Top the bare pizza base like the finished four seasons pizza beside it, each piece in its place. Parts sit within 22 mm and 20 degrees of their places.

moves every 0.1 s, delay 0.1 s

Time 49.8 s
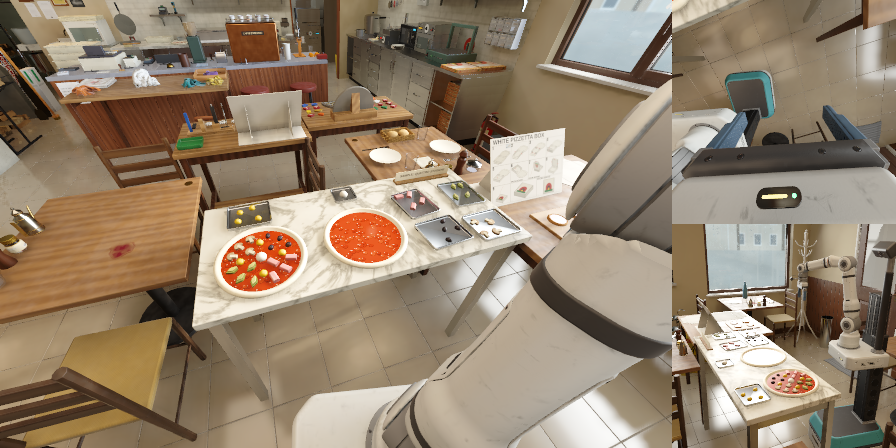C542 R623588333499600500600501508110e549515279

hold
B500500495
B500500483
B500500464
R501500499 B500500444
B500500427
B500500415
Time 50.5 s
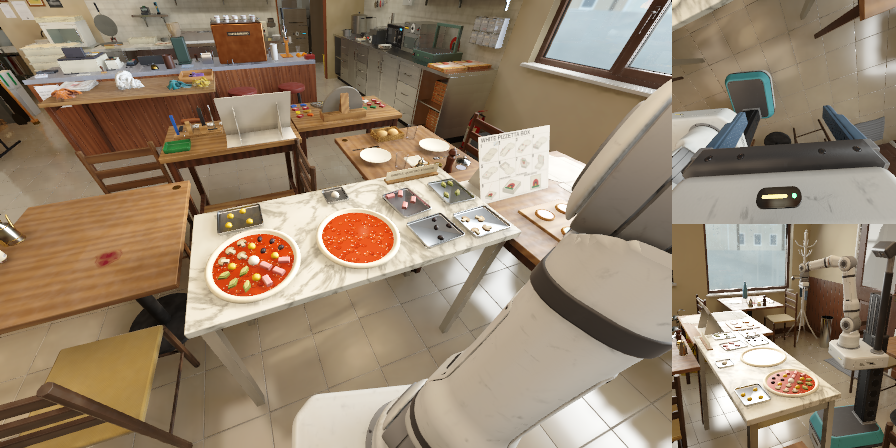C542 R623588333499600500600501508110e550515279

B500500409
R500500499 B501499407
B501499411
B500500422
B500499439
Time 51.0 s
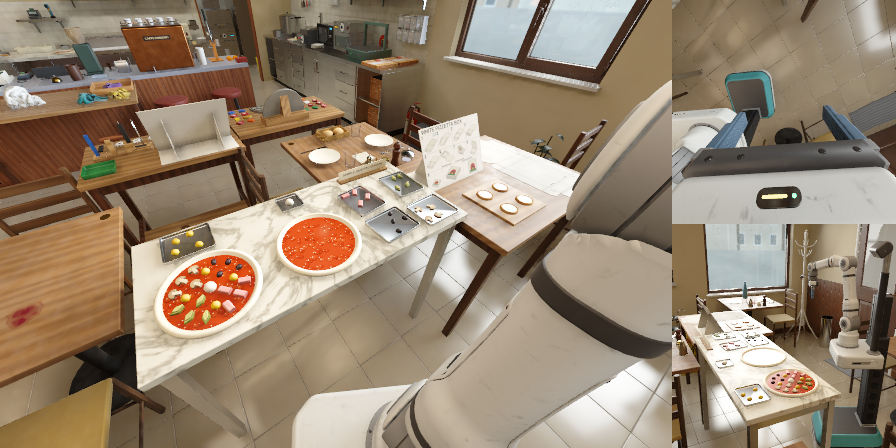C542 R623589333499600500600501508110e549515278

B501499459
R500500502 B505499477
B514499487
R499500502 B525499492
B535500496
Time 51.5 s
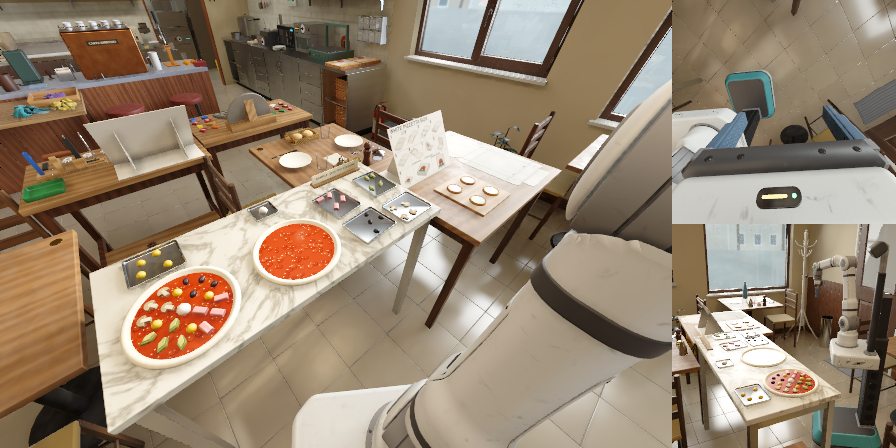C542 R623588333499600501600501508110e549515282

B541500498
B543500499
B541500499
B536500499
B529500499
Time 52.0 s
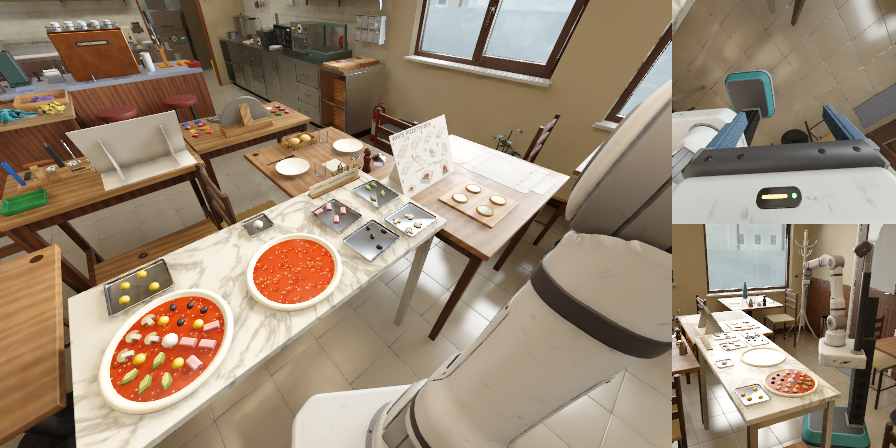C542 R623588333499600500600501508110e549515280

B518500500
hold
hold
B502500500
hold
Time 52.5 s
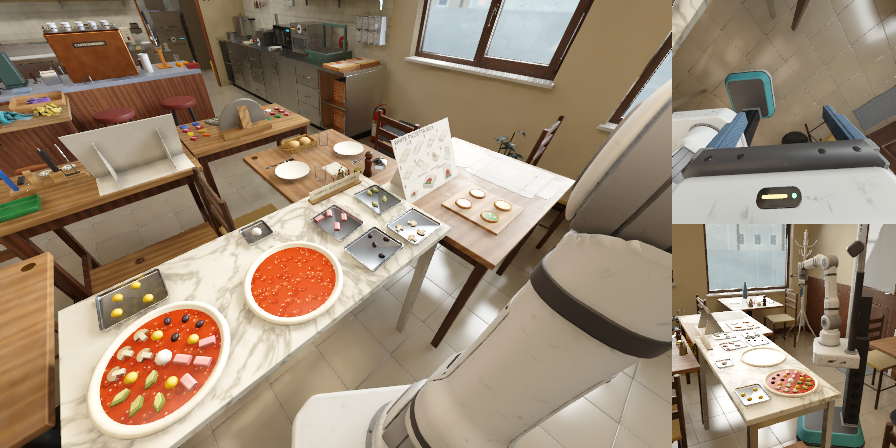C542 R623588333499600501600501508110e549515280

B503500500
B504500500
B505500500
B506500500
B507500500
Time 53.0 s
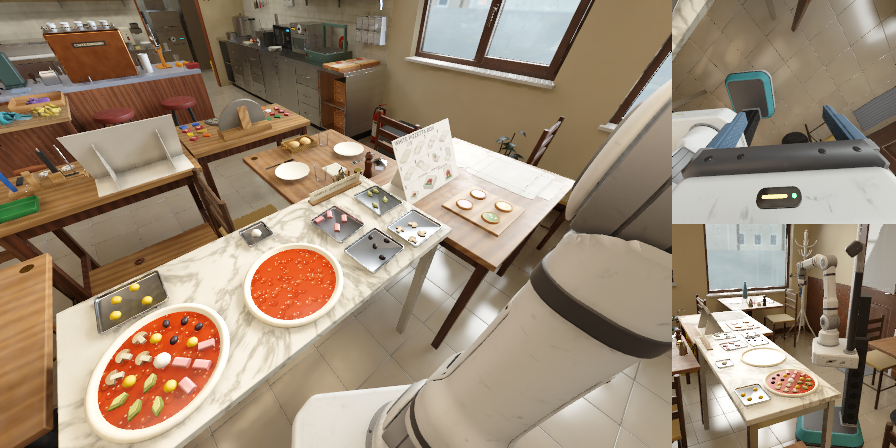C542 R623588333499600500600501508110e549515279

B507500500
B508500500
B509500500
B509500500
B509500500
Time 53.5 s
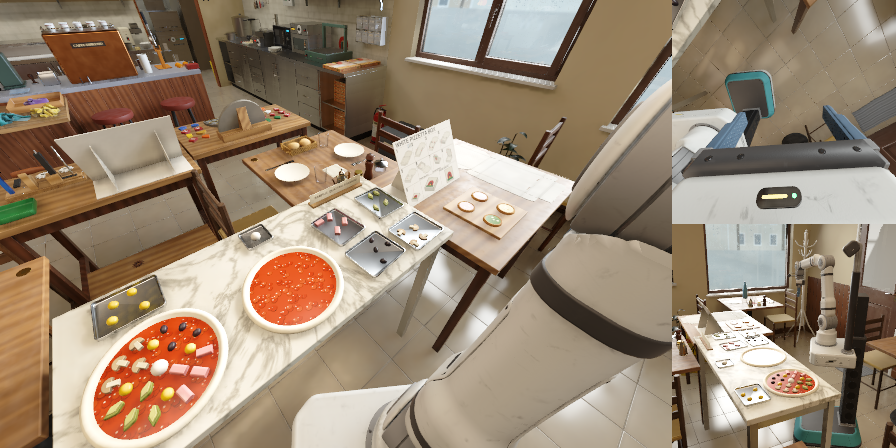C542 R623588333499600500600501508110e549515279

B510500500
B511500500
B511500500
B511500500
B511500500
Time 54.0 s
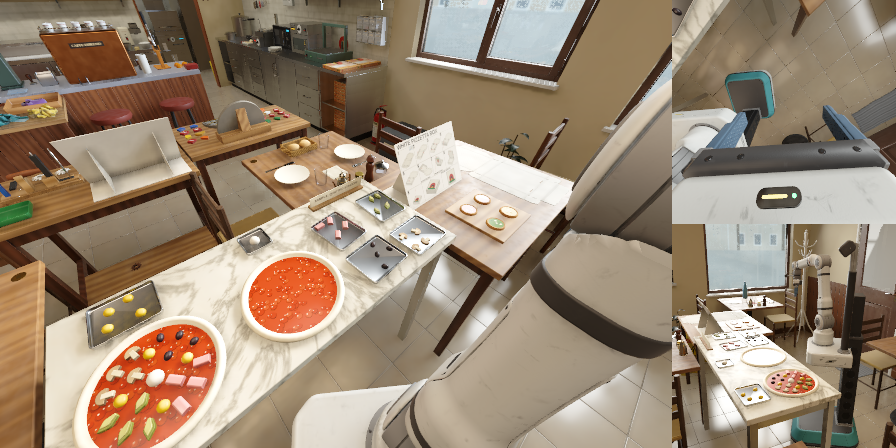C542 R623588333499600500600501508110e549515279

B511500500
B510500500
B510500500
B510500500
B510500500
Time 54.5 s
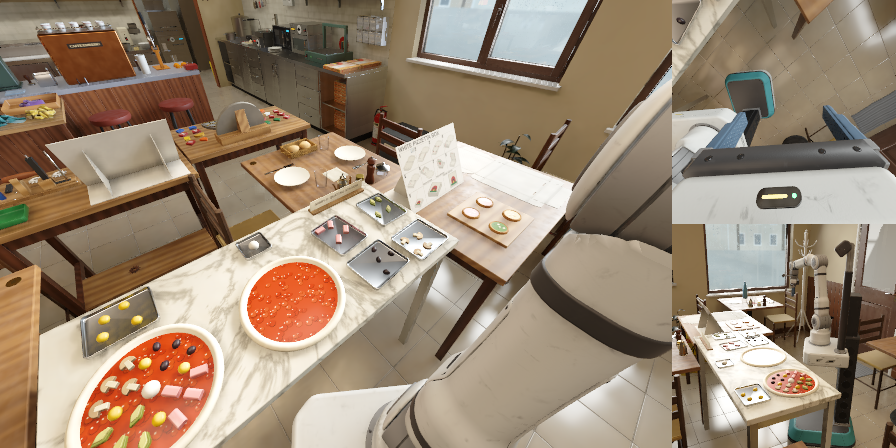C542 R623588333499600500600501508110e549515280

B510500500
B509500500
B508500500
B508500500
B507500500
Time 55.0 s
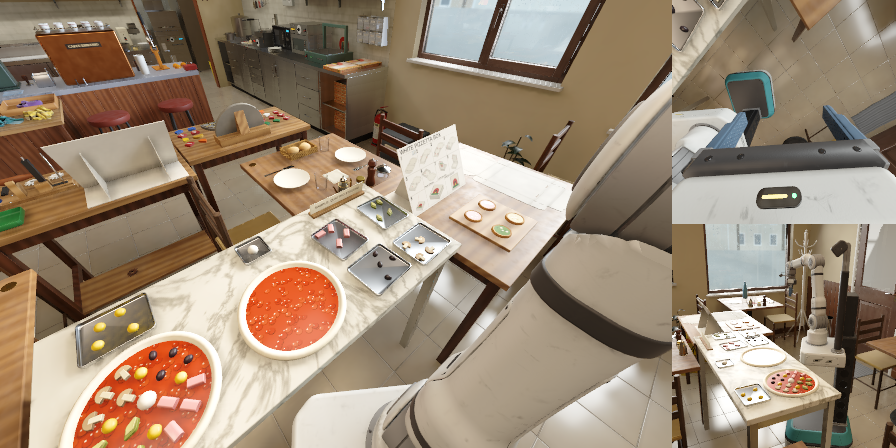C542 R623588333499600500600501508110e549515279

B506500500
B505500500
B505500500
hold
B503500500
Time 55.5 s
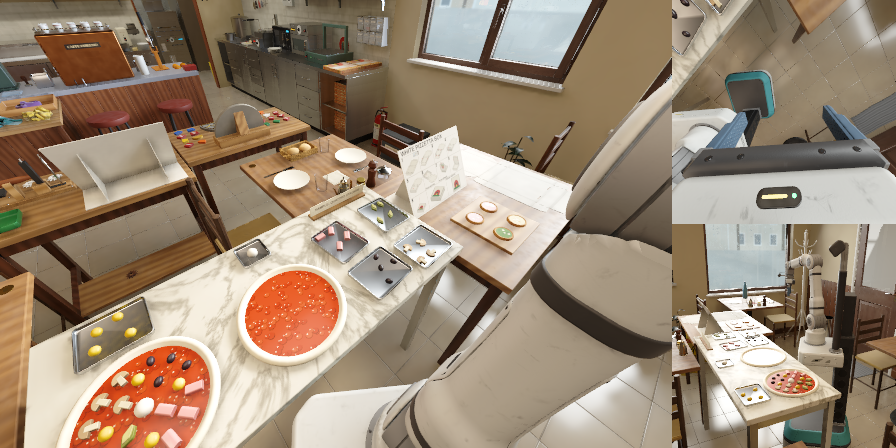C542 R623588333499600500600501508110e549515279

hold
hold
hold
hold
hold
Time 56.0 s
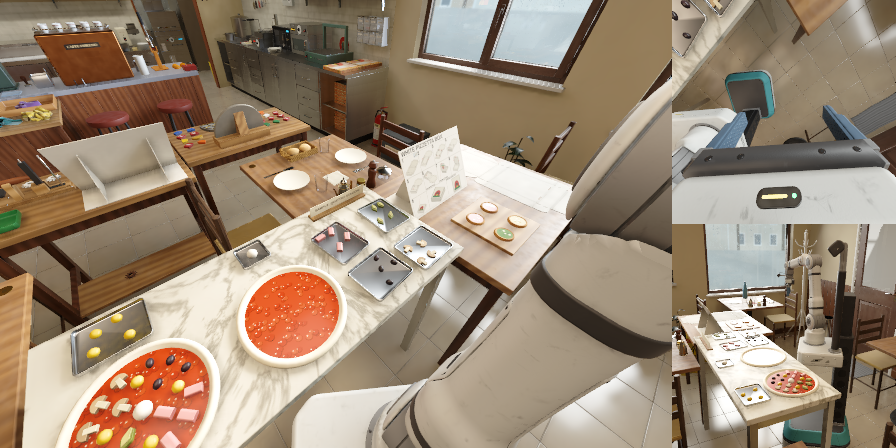C542 R623588333499600500600501508110e549515279

hold
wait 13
B500500507
B500500523
B500500544
R499500501 B500500561
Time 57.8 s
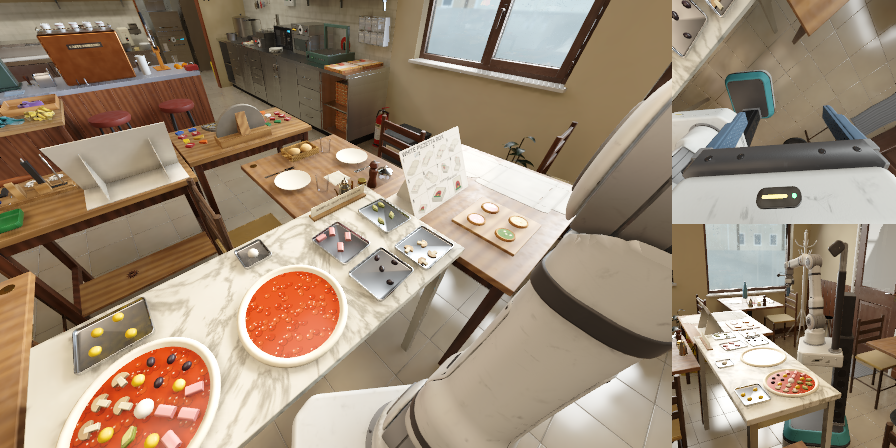C542 R623588333499600500600501508110e549515279

B500500571
R499500501 B500500569
B500500558
R500500500 B500500540
B502500533
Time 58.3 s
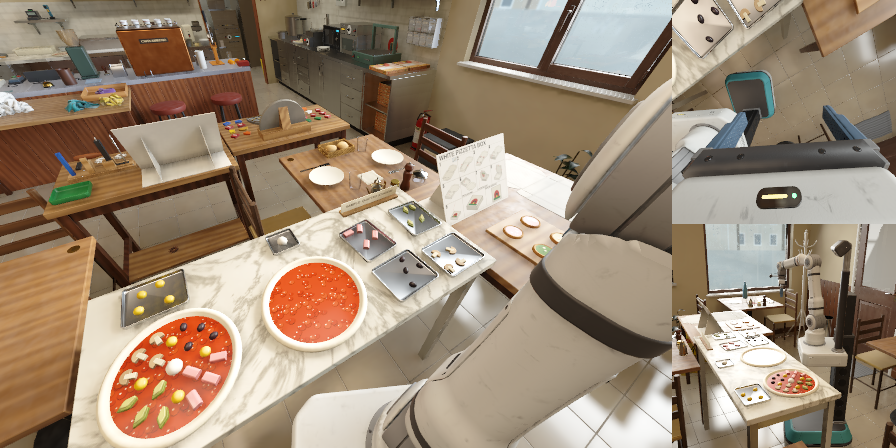C542 R623588333499600500600501508110e549515279

B505501540
B507501556
B508500570
B509501578
B509501578
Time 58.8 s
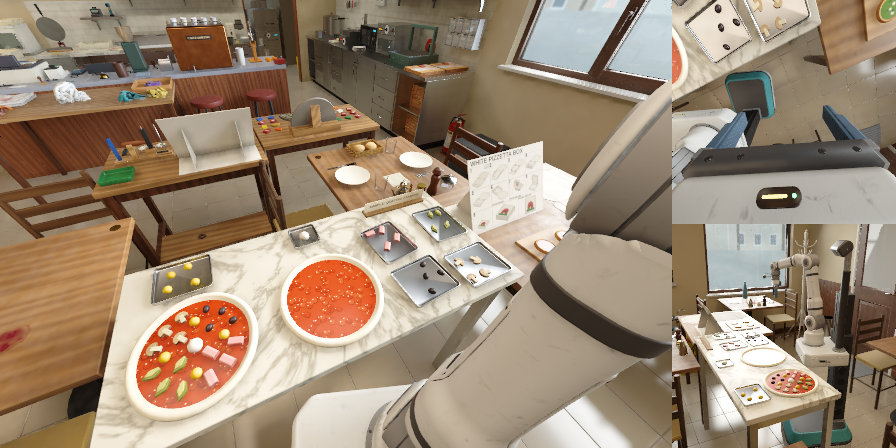C542 R623588333499600500600501508110e548515280

R499500501 B507501572
B504501557
hold
R500500499
hold
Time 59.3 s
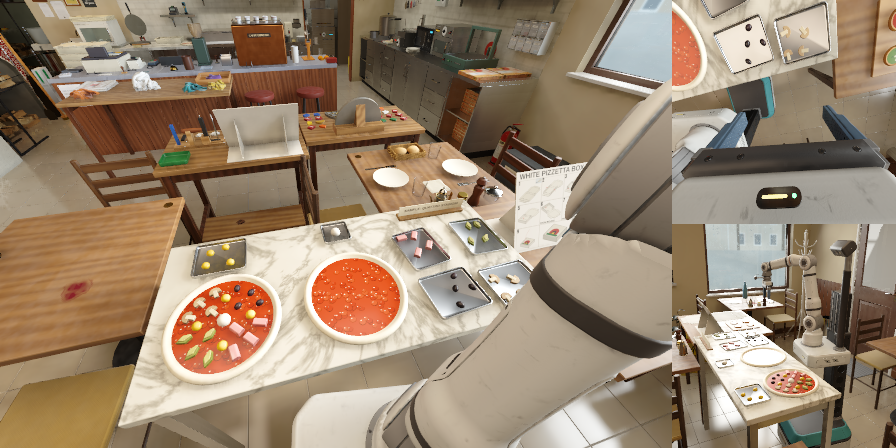C542 R623588333499600500600501508110e549515279

R501500499
hold
hold
hold
R492502504500501500500 B500500500
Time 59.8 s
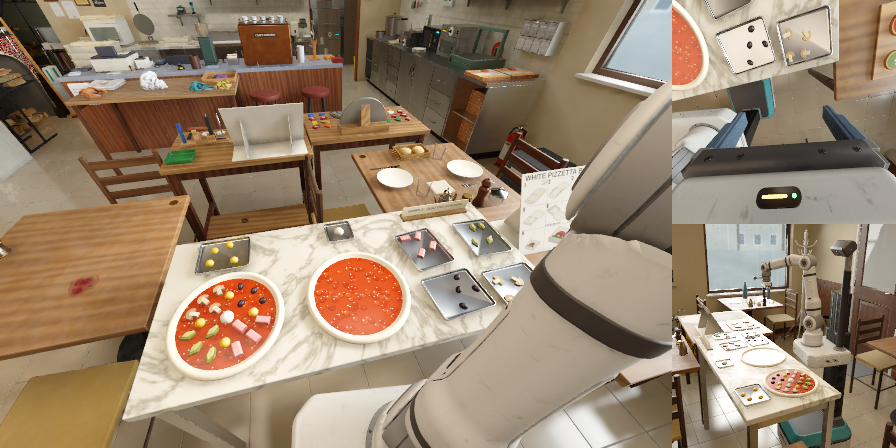C542 R623588333499600500600501508110e549515279

R483505510500503499500
R474510515500505499500
R468515518500506500500
R462521522500506500500
R458526524500507500500
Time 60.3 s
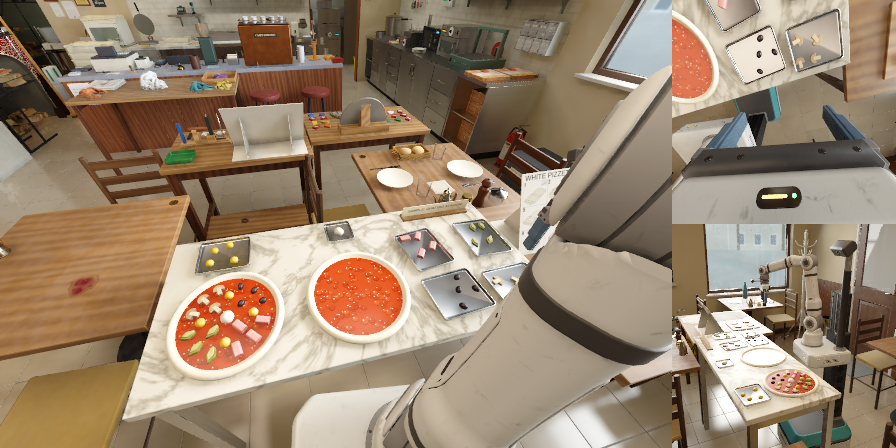C542 R608595342500600500600500499110e544515278

R457531525500507500500
R457534525501507501500
R457536525501507501500
R457537525500508500500
R457537525500508500500
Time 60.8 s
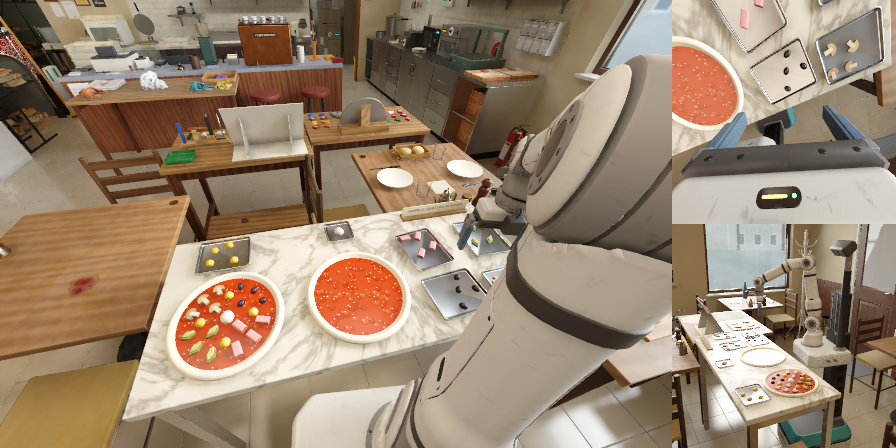C542 R585614356501600499599499485110e543515283

R458535524501507501500
R461529522501506501500
R465524520501506501500
R474517516501505500500
R483510511501503500500
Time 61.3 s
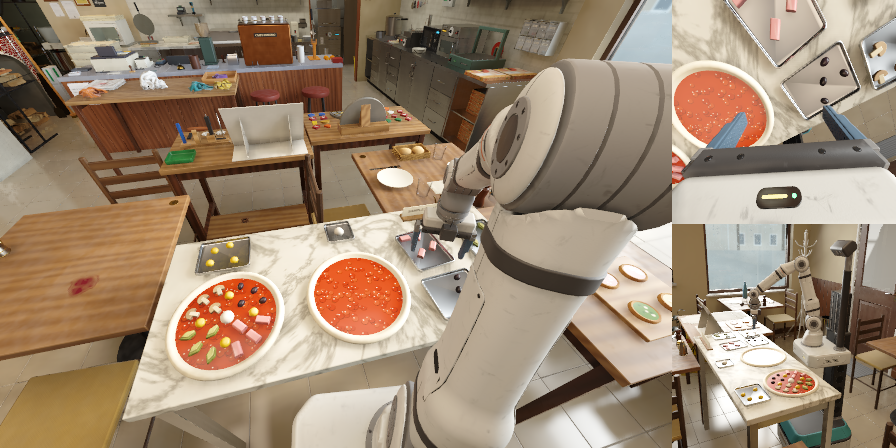C542 R566628367501600500596499473110e542517293

R491507505
R497507501
R500505500500500501500
hold
hold
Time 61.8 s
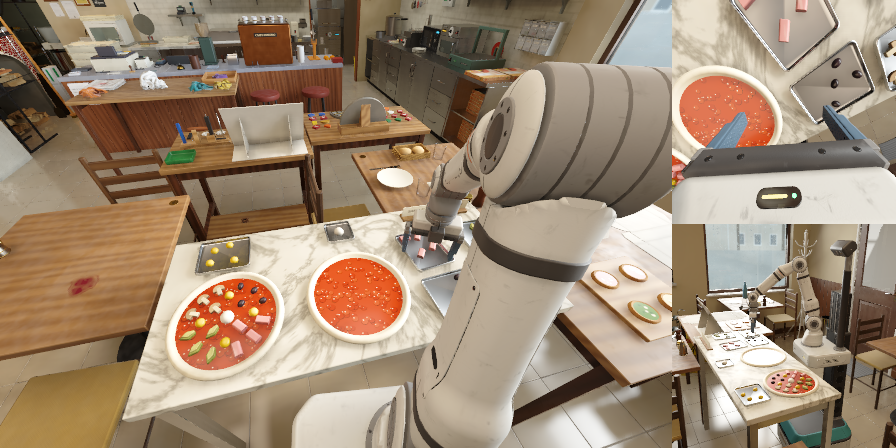C542 R564631368500600500596500472110e542518296

hold
R508499505500499500460
R517499511500497500460
R527501518500494500460
R533503522500492500460
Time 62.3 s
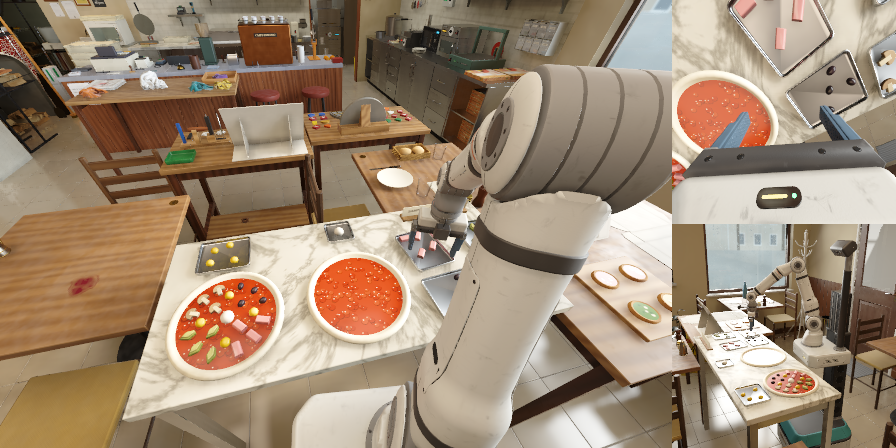C542 R570631373500600500597500477092e545520300

R539506526500492500460
R543510528500491499460
R544514529500491499462
R544517529500491500500
R544521529500491500500
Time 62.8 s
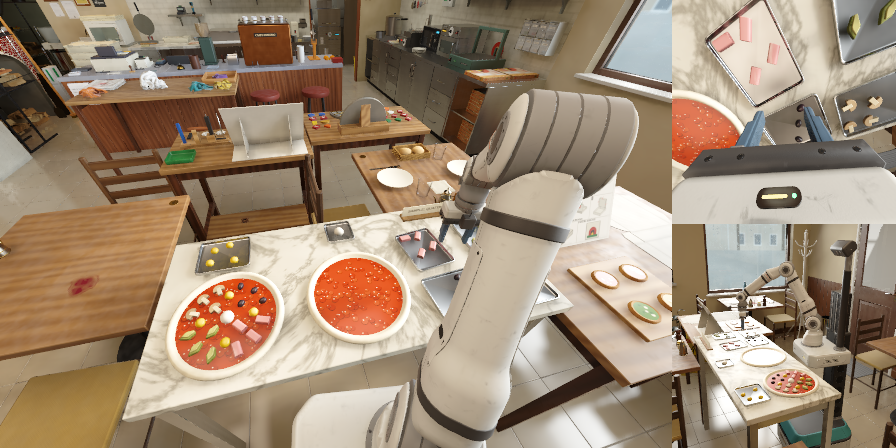C542 R593637387499600500600501494047e558530317

R544524529500491499500
R544526529500491499500
R543526529501491499500
R540524527501491499500
R535520524500492500500
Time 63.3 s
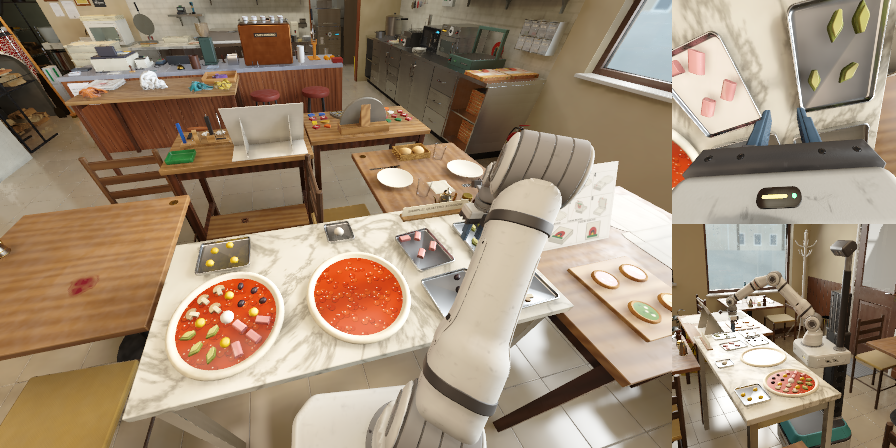C542 R616651402500600500599500511036e573548333

R527515517500494500500
R518510512501496499500
R508507506
R502506502
R501505500500500500500
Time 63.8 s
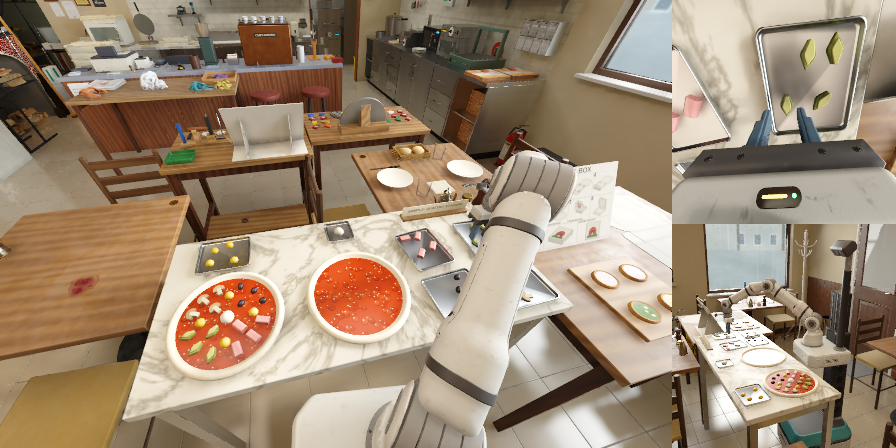C542 R625657408500600500599500517036e579557338

hold
hold
hold
hold
R502500500500504500500
R504502500500508500500
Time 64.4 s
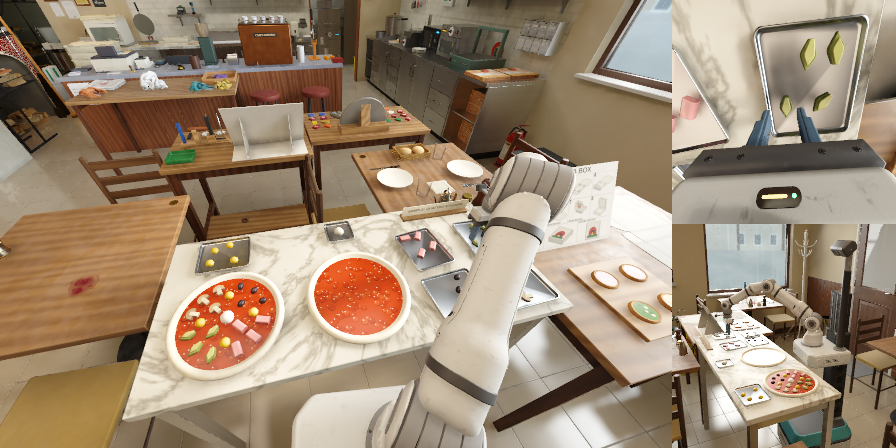C542 R626657408500600500599500515036e580558338

R504509500500506500500
R501514500
R500513500500501500500
R500507500
R500502500
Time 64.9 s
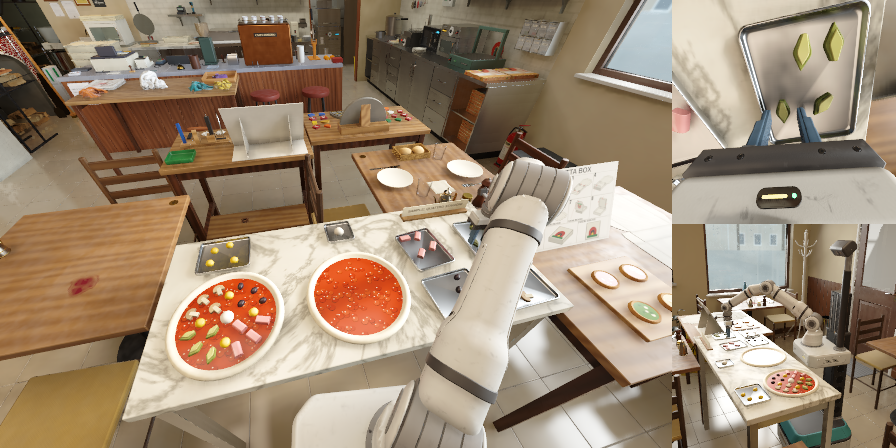C542 R627662408500600500600500509036e581561340

hold
R500500500500500500484
hold
hold
hold
hold
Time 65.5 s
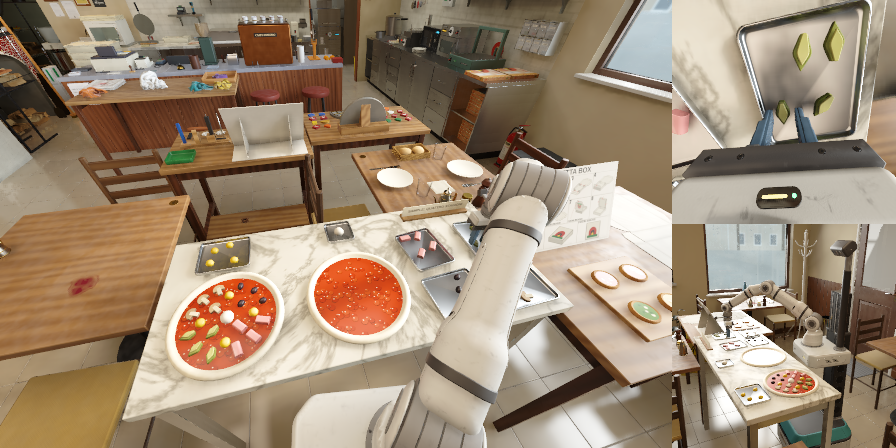C542 R627663408500600500600500509022e581561340

hold
hold
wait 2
R500500500500500500503
hold
hold
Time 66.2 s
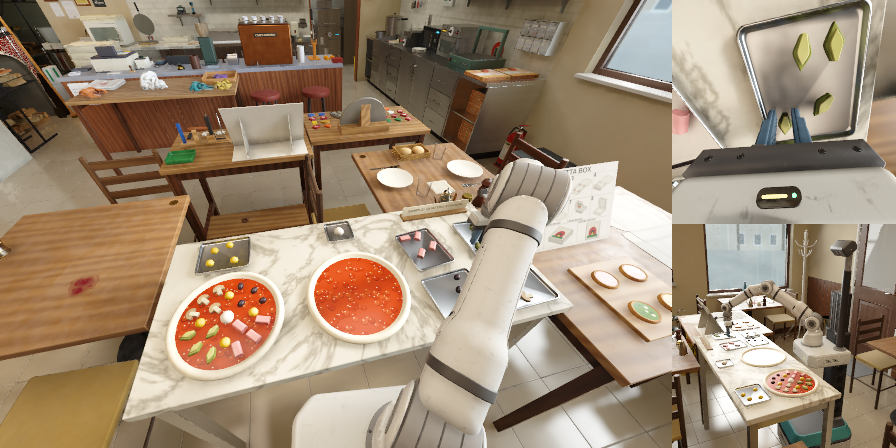C542 R627663408500600500600500509023e581561340

hold
hold
R500492499
R500484499
R501483494500502500500
R501488490500505500512
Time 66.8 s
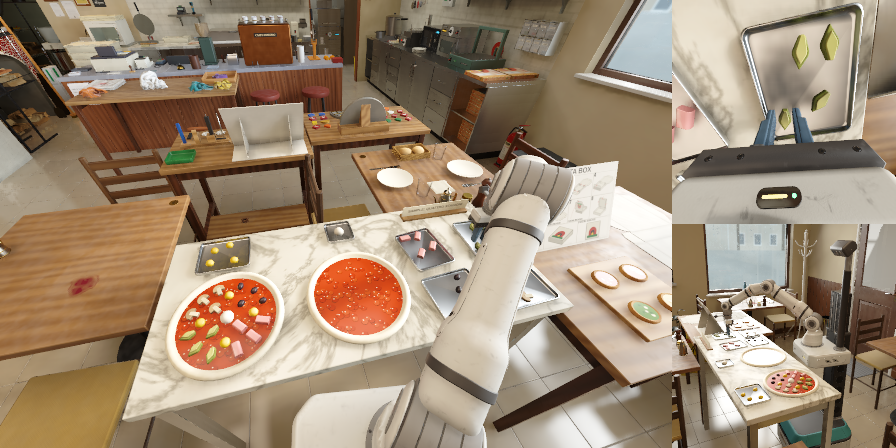C542 R627658407500600500600500508023e580558338

R502492488500507500500
R501495489500506500500
R501501494500503500500
R501505498
hold
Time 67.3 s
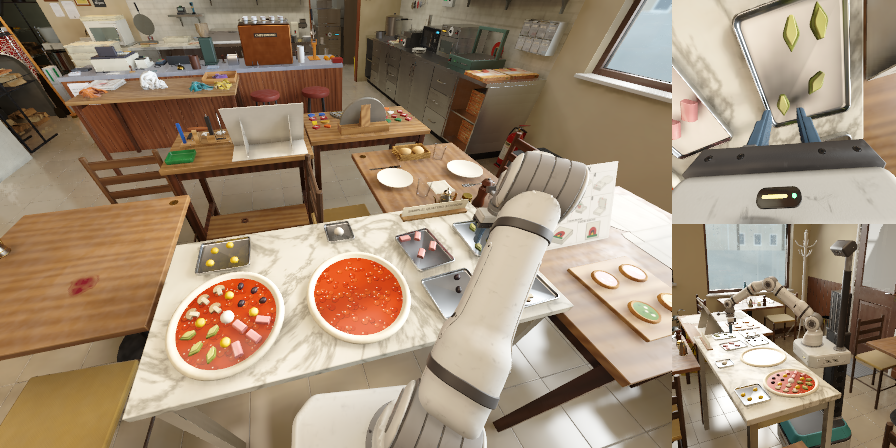C542 R627657403500600500600500500035e580555335

R500501500
R500500500
hold
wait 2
R500500500
R500502500500499500500
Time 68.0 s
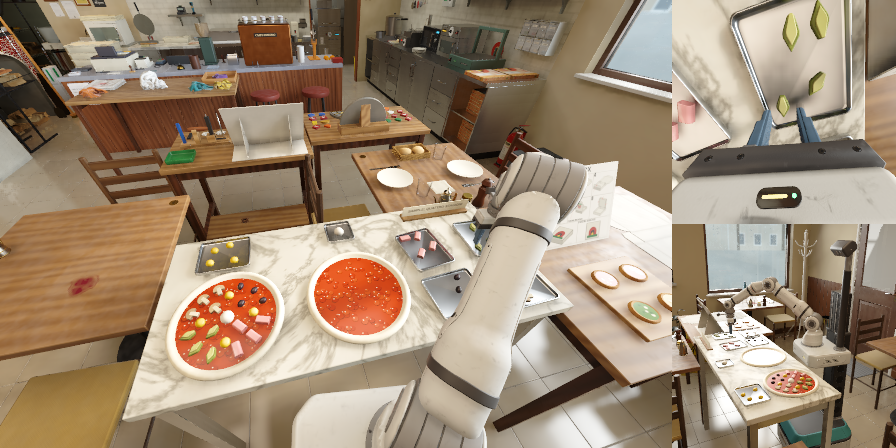C542 R627657403500600500600500500035e580555336

R500509500
R499514500
R499513500
R500507499
R500503499
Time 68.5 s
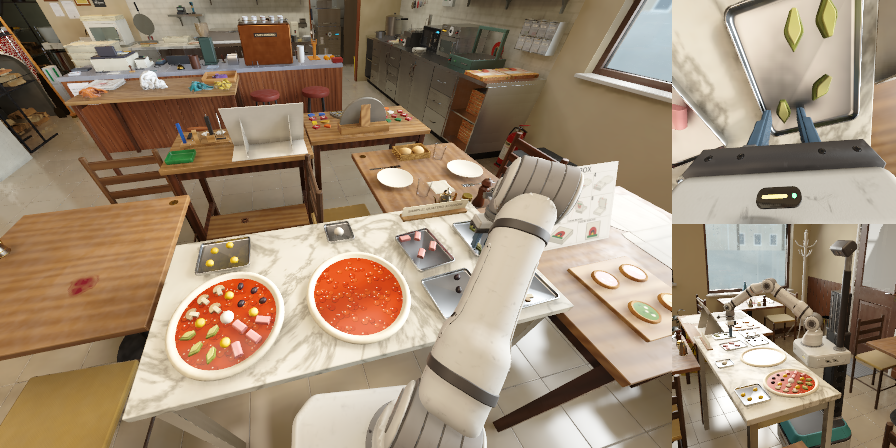C542 R627662403500600500600500501035e581557337

hold
hold
R500500500500500500485
R500499500
hold
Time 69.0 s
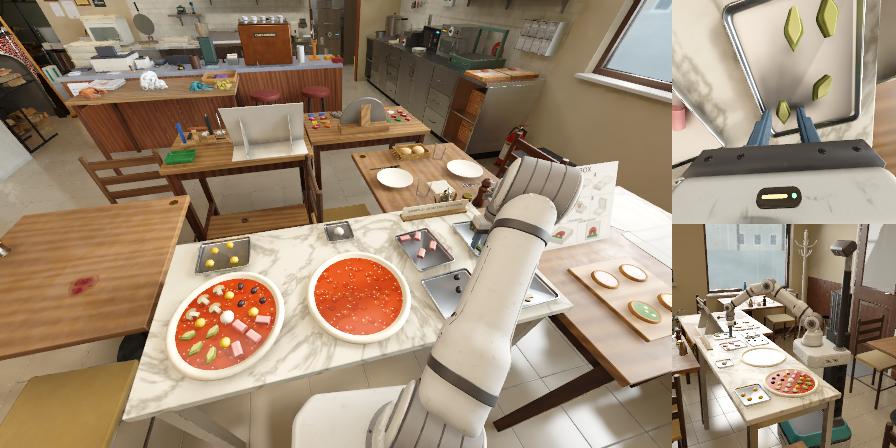C542 R627663403500600500600500501030e581558337

hold
hold
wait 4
R500500500500500500503
hold
hold
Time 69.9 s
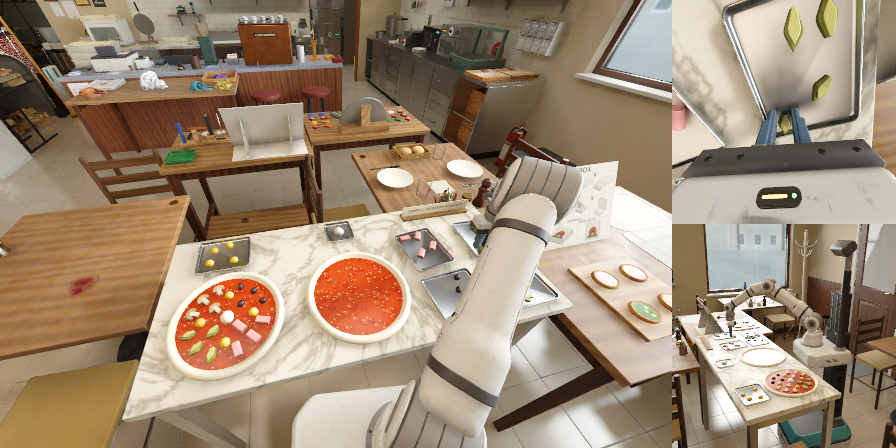C542 R627663403500600500600500501022e581558337

hold
hold
R500500499500500500503
hold
hold
hold
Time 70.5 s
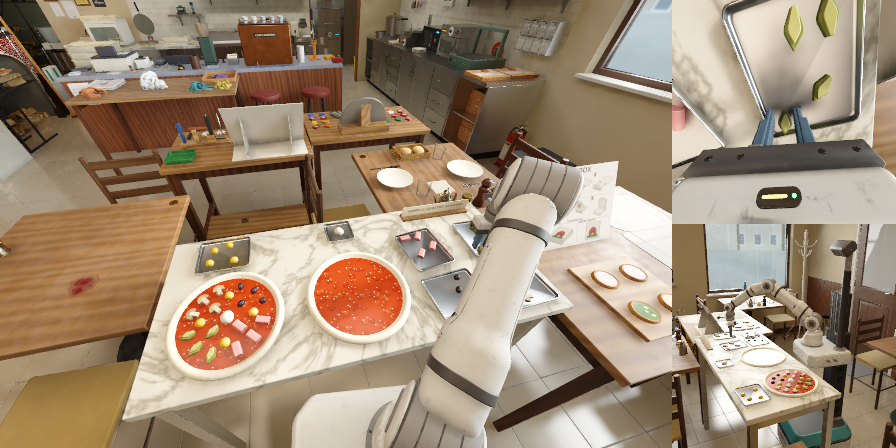C542 R627663403500600500600500501026e581557337

hold
R500500500
R500502500
R500504500
R500504498
R500502495
R501500493
R501499493
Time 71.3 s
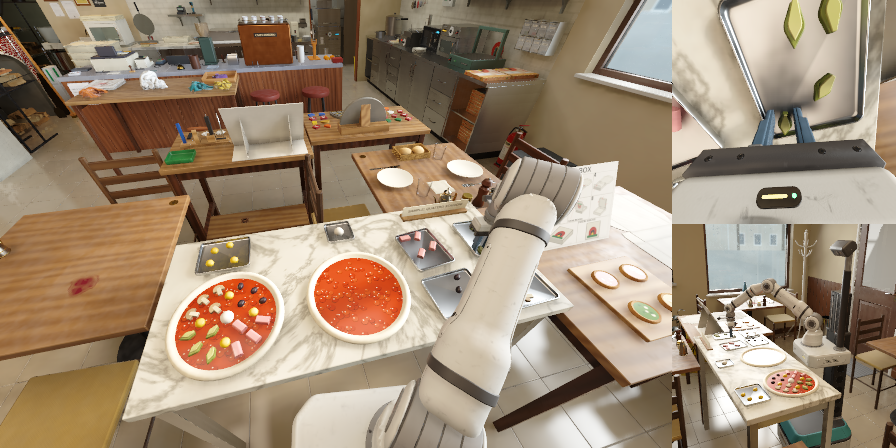C542 R627664401500600500600500501026e581557336

R500500495
hold
hold
R500500500500500500494
hold
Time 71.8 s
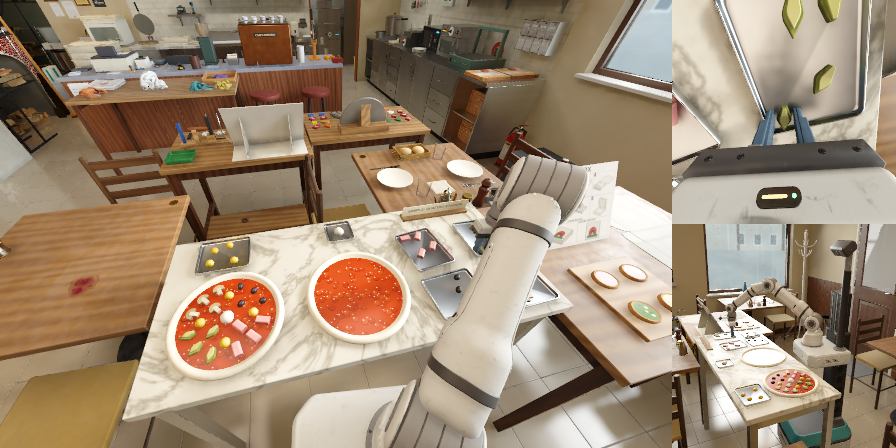C542 R627664400500600500600500501026e581556336

hold
hold
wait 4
R500496500
R500492500
R500486500
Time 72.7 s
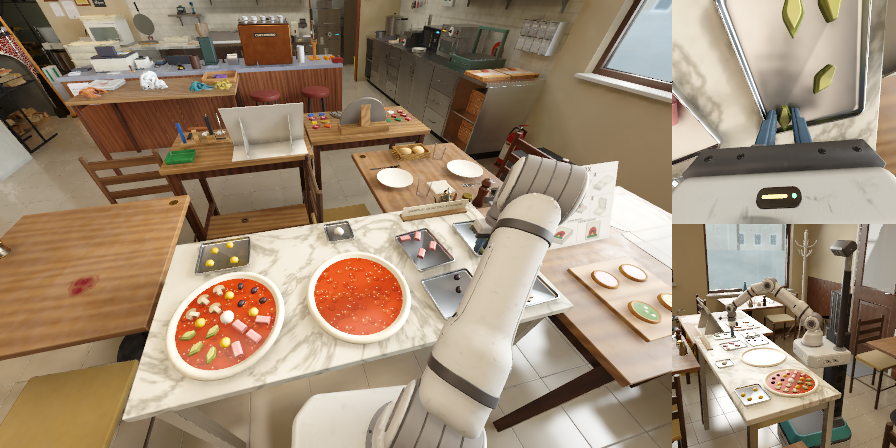C542 R627663400500600500600500501021e581556335

R499482499
R491479494
R480480488
R467482481
R458486476
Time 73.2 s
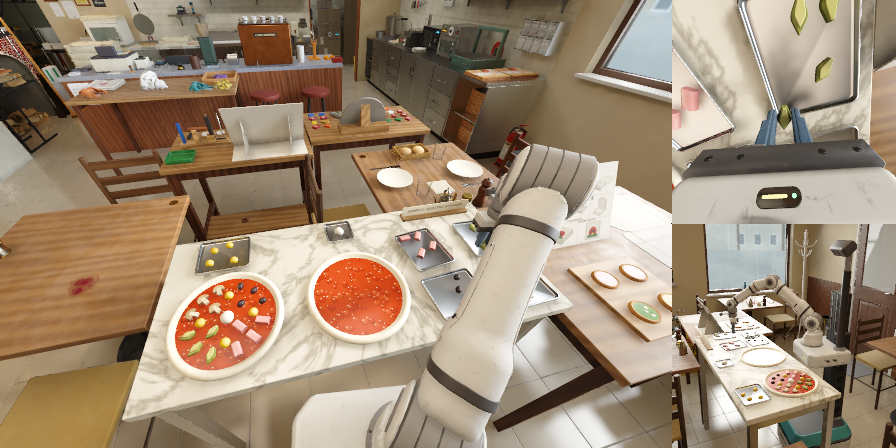C542 R621654396500600500600500501021e575545329

R451489471
R447491469
R446494468
R446496468
R445497468
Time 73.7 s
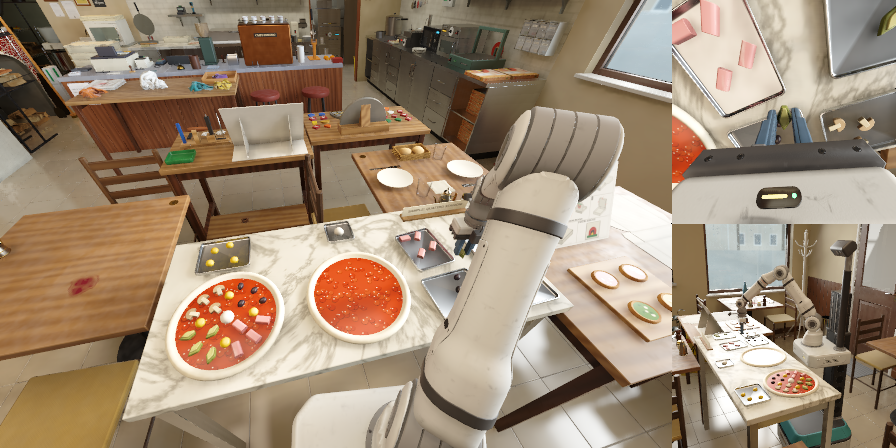C542 R594649381500600500600500501021e559529316

R445498468
R445499468
R446500469
R446500469
R445501469500500501500
